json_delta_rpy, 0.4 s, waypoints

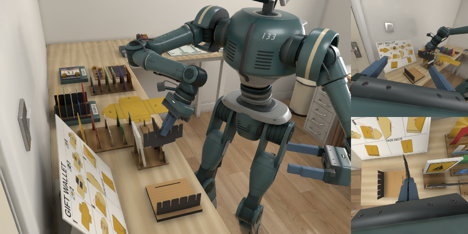R 470 -90 199, 47 -19 -86, -39 -92 0, 1. L 469 318 314, 35 -93 -7, -92 -33 -19, 110. Base. Camera 1110 450 773, -67 -52 -53, -63 77 5

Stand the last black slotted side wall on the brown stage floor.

{"right": {"position": {"x": 27.0, "y": 48.3, "z": -89.9}, "rotation": {"roll": -0.6, "pitch": -0.3, "yaw": -8.8}, "grip": 0.00}, "left": {"position": {"x": -0.1, "y": 0.1, "z": 0.4}}, "base": {"forward": -0.1, "left": 0.2, "turn_left": 0.0}}
